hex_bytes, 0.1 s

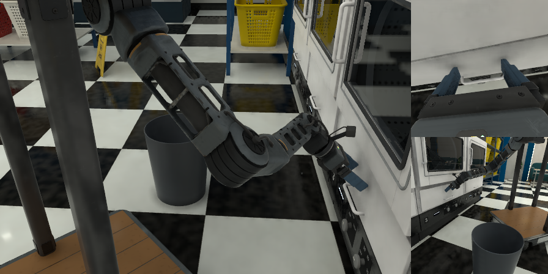R 424 630 895, 76 65 -7, -9 1 -100, 94. Camera 1030, -1 49 87, 100 2 0

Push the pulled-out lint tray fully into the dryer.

7B07FD796800800800003
